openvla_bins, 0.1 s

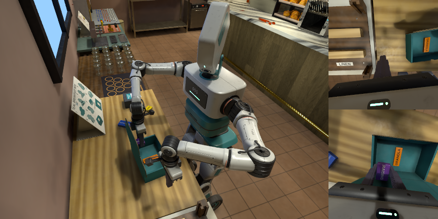R -142 192 1166, 0 77 64, 38 59 -71, 45. L 23 333 873, 0 77 63, -41 -58 70, 0. Base. Camera 1008, 0 -77 -64

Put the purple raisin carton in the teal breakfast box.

128 132 128 128 126 126 86 128 128 128 128 128 128 0 128 128 128
